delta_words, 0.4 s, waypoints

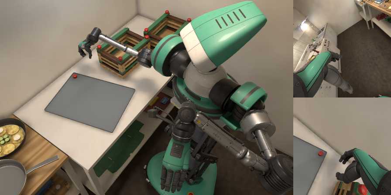R -418 1087 1254, 1 100 0, -87 1 50, 36, tips 15 21 124, 24 72 125, 6 73 125, -10 41 66, -21 39 59. L 55 793 341, 1 100 -1, 33 0 94, 96, tips 15 12 123, 21 -106 124, 4 -106 125, -13 -107 122, -28 -104 102. Base. Camera 1244, -2 77 63, 100 3 0

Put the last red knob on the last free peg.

R left 104 down 102 near 44 ccw 9 tipleft 1 open 1t500500500i500500500m500500500r500500500l500500500 L right 0
